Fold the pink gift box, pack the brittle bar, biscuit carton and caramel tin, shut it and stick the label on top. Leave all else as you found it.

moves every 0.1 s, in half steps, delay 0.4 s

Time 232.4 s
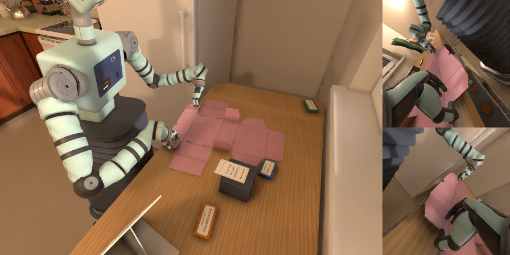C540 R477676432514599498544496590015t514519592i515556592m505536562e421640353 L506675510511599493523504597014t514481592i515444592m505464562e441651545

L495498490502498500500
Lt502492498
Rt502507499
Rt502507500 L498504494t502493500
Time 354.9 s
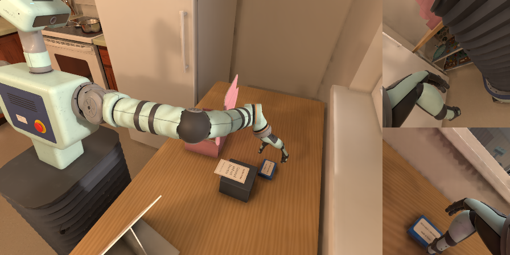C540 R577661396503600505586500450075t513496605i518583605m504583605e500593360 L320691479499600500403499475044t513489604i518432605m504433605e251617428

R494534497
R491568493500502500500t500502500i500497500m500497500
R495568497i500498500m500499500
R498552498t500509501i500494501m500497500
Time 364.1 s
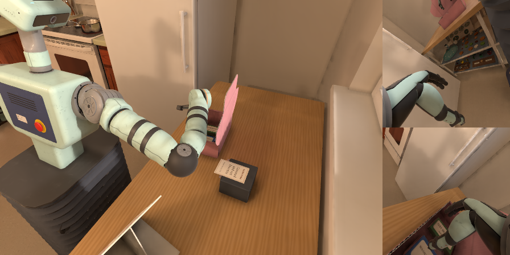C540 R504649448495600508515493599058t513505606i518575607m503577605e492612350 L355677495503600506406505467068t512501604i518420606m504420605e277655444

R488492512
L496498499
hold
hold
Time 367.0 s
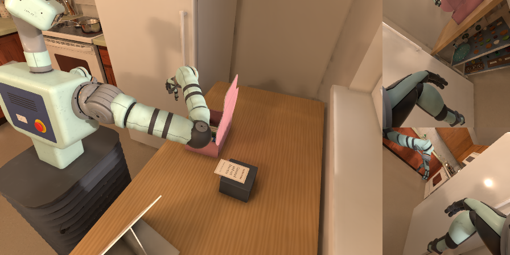C540 R471634484490596527441472575069t513499604i518579606m503580605e504619387 L381664523505599513405509471068t512501604i518420606m504420605e307662476

R432466569516454495500 L537454497505506497500
R434464570514456494500 L509484497
R432464569514456494500
R436468564514458494500 L496496499
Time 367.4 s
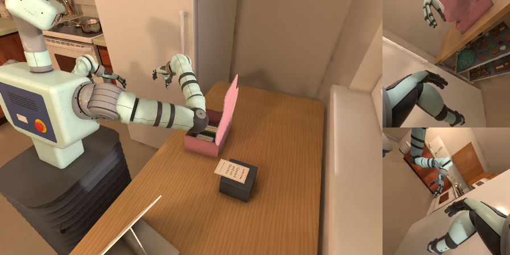C540 R456627500482593533418468547069t513499604i518579606m503580605e501622412 L396647524508598518403512479068t512501604i518420606m504420605e320655491

R461480538509476497500
R486490510504494499500
hold
hold
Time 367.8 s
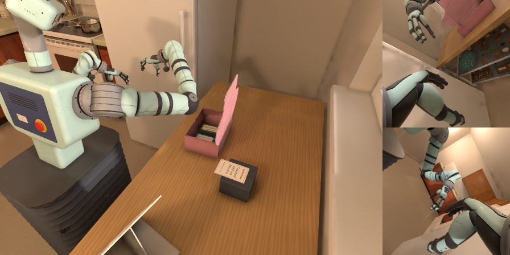C540 R442620515474590535406468512069t513499604i518579606m503580605e492618436 L398645523509598519403513480068t512501604i518420606m504420605e322654492

hold
hold
R500498500
hold
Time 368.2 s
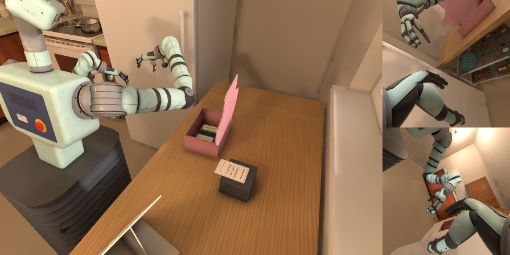C540 R440619517473590536406468509069t513499604i518579606m503580605e490618438 L398645523509598519403513480068t512501604i518420606m504420605e322654492

R499498497
hold
R499498497
hold
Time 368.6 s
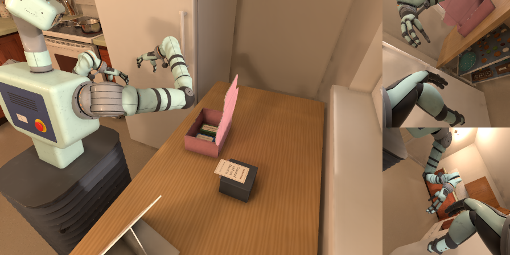C540 R440620517473590536406468509069t513499604i518579606m503580605e490618438 L398645523509598519403513480068t512501604i518420606m504420605e322654492

B500500498
B501502493
B503504487
B505505479
B507507472
B508509465
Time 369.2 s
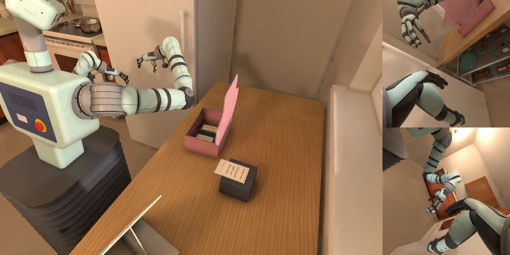C540 R441620516474590536406468510069t513499604i518579606m503580605e490618437 L399645523509598519403513481068t512501604i518420606m504420605e322654493

B510510458
B512511452
B513513447
B514514442
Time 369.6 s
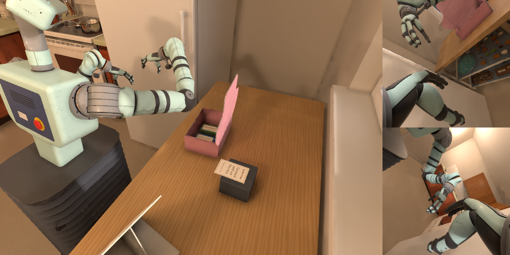C540 R449620514477590538407468518069t513499604i518579606m503580605e491618431 L407645525511598518401513489068t512501604i518420606m504420605e328654500

B515515436
B516516432
B518517428
B519518425
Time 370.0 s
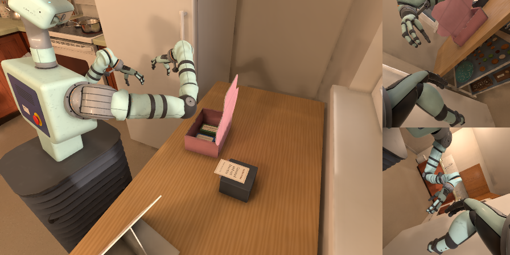C540 R464620507483590541411468533069t513499604i518579606m503580605e492618419 L424645525514598516401513505068t512501604i518420606m504420605e342654514

B519519423
B519519420
B520519419
B520519418
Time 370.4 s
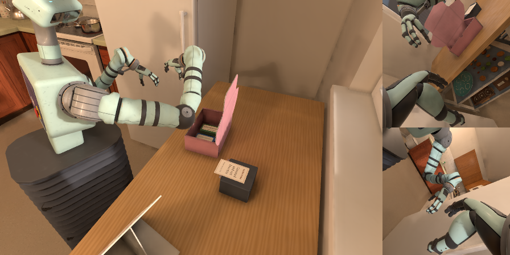C540 R481620495493590544420468552069t513499604i518579606m503580605e489618402 L446645520517598513405513527068t512501604i518420606m504420605e364654528

B520519418
B520519419
B520519420
B519519422
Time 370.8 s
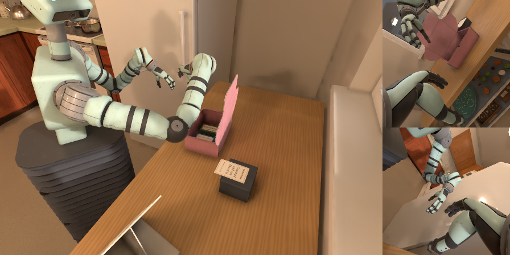C540 R497620477504590544436468570069t513499604i518579606m503580605e481618385 L469645510520598508414513550068t512501604i518420606m504420605e392654537

B519518424
B518517428
B517516432
B515515436
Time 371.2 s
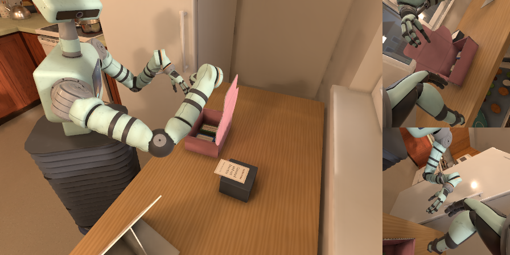C540 R508620455515590542455468584069t513499604i518579606m503580605e470618370 L489645494521598503429513570068t512501604i518420606m504420605e421654540

B514514440
B513513445
B512512452
B510511458
